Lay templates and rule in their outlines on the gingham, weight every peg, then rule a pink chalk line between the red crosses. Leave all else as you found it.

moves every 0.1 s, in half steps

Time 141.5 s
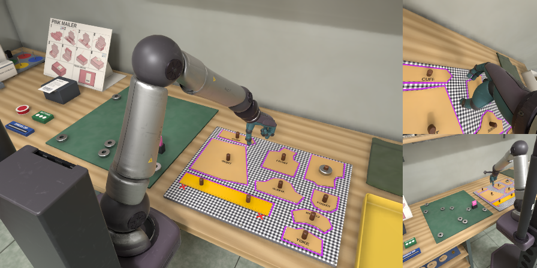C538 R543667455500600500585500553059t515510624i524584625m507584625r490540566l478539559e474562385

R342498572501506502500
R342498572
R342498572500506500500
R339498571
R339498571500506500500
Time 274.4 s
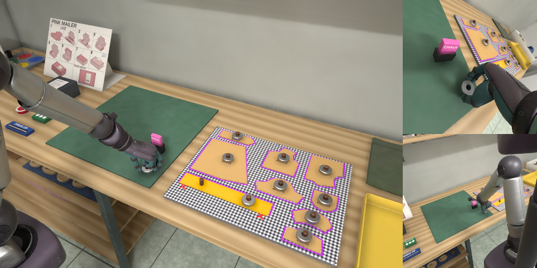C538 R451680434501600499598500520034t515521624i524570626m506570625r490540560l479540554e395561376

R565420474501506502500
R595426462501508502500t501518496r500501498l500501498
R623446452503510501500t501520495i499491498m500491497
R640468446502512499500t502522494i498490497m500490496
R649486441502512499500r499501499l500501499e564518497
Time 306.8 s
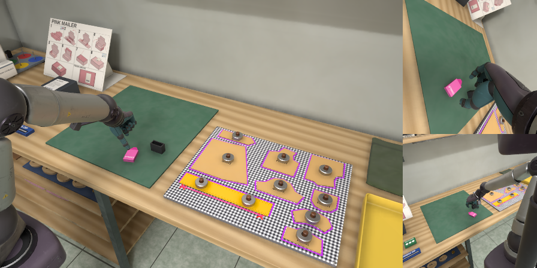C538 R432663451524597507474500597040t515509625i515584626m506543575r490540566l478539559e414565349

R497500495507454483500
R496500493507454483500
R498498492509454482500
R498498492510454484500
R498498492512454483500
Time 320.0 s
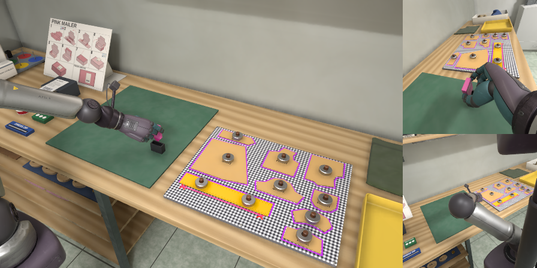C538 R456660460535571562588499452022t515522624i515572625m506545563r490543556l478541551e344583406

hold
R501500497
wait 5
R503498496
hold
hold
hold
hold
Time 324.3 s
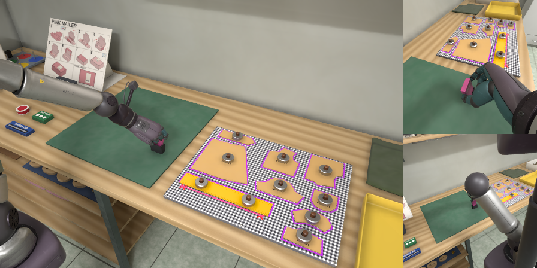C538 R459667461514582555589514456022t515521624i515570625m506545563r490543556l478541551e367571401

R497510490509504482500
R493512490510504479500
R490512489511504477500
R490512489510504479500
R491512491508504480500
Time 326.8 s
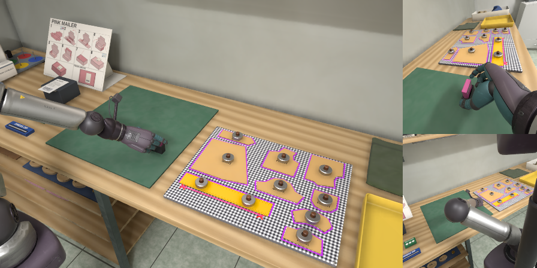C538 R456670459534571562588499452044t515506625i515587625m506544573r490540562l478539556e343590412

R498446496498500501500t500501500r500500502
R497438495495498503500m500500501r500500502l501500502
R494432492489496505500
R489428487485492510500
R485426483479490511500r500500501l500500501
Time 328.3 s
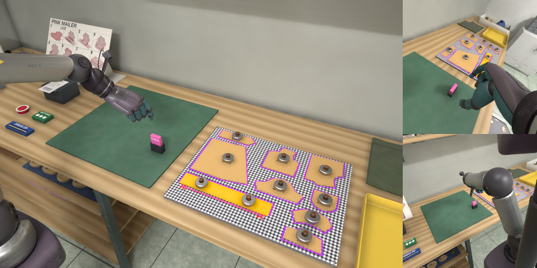C538 R446639451511594532595500468043t515507625i515587625m506544574r490540566l479539560e359561377

hold
R501498497
hold
hold
hold
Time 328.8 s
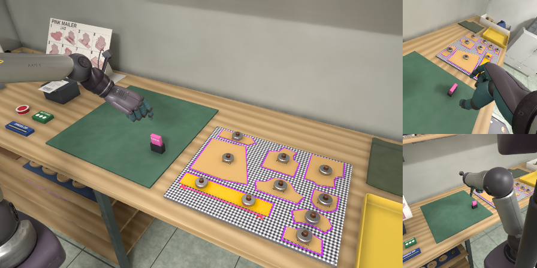C538 R446638451511594532595500469043t515507625i515587625m506544574r490540566l479539560e360561377

hold
hold
hold
hold
hold
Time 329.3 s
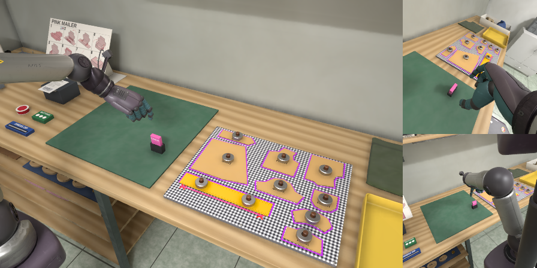C538 R446638451511594532595500469043t515507625i515587625m506544574r490540566l479539560e360561377

done
